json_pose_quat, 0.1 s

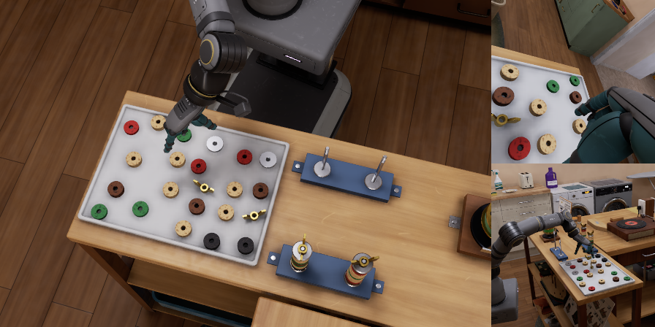R 541 57 117, -4 6 -100, 81 -58 -7, 60, tips 13 -11 103, 13 88 104, 5 36 63. Base. Camera 920 394 1107, -35 -20 -92, -45 89 -2
{"arm": {"position": [0.541, 0.057, 0.117], "rotation": [0.035, -0.890, -0.454, 0.006], "gripper": 0.060, "thumb": [0.013, -0.011, 0.103], "index": [0.013, 0.088, 0.104], "middle": [0.005, 0.036, 0.063]}, "base": [0.000, 0.000, 0.000]}

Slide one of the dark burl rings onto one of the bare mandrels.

{"arm": {"position": [0.560, 0.070, 0.139], "rotation": [0.059, -0.902, -0.412, -0.115], "thumb": [0.013, -0.010, 0.103], "index": [0.013, 0.089, 0.104], "middle": [0.005, 0.036, 0.062]}}
